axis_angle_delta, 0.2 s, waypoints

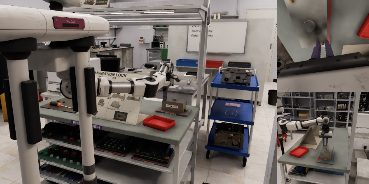R 836 -244 93, 0 -1 -100, -99 -14 0, 16. Base. Camera -574 -677 514, 89 39 -25, 41 -91 1

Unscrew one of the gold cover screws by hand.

position: 0.0 0.0 0.0; rotation: 0.00 -0.01 -1.00 29.5
base: 0.0 0.0 0.0
